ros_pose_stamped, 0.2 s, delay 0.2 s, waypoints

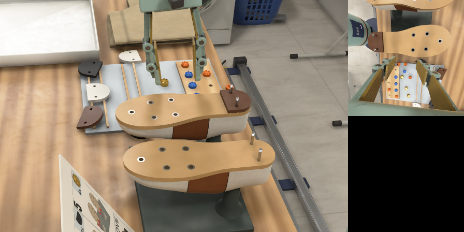R 595 -169 1073, -13 1 -99, 98 -13 -13, 71. Base. Camera 818 810 1737, -17 -77 -62, -98 18 5
pose: {position: {x: 0.5952, y: -0.1690, z: 1.0732}, orientation: {x: -0.749, y: -0.659, z: 0.046, w: 0.048}}
gripper: {position: 0.0705}
base: {forward: 0.0000, left: 0.0000, turn_left: 0.000}

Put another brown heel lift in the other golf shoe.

pose: {position: {x: 0.6821, y: -0.2175, z: 1.0198}, orientation: {x: -0.771, y: -0.631, z: 0.073, w: 0.057}}
base: {forward: 0.0002, left: 0.0007, turn_left: 0.000}
